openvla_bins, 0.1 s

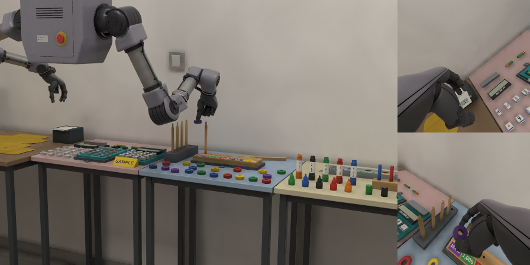R 1 -54 2296, -30 93 19, 25 -12 96, 17, tips 14 25 124, 22 69 126, 5 44 64, -12 41 57, -27 39 52. L -686 -161 2572, -1 99 17, -47 14 -87, 48, tips 15 -15 124, 23 -78 125, 5 -78 125, -11 -40 66, -27 -38 59. Base. Camera 526, 1 -99 -17

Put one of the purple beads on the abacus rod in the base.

137 124 138 128 128 128 4 128 128 128 128 128 128 128 129 128 128 129 127 128 129 128 128 128 128 128 128 128 127 128 128 128 128 128 128 128 128 128 128 128 128 128 128 128 128 128 128
